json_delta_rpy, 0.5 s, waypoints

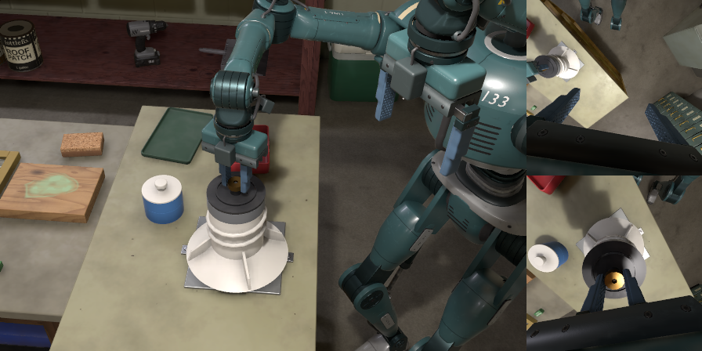R 535 -137 212, 0 1 -100, -53 85 1, 30. L 462 198 532, 0 0 -100, 0 100 0, 110. Base. Camera 924 592 1002, -38 -62 -68, -86 51 1

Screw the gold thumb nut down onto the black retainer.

{"right": {"rotation": {"roll": -0.1, "pitch": 0.2, "yaw": -24.5}, "grip": 0.00}, "left": {"position": {"x": 0.2, "y": -0.1, "z": 0.0}}, "base": {"forward": -0.1, "left": -0.1, "turn_left": 0.0}}
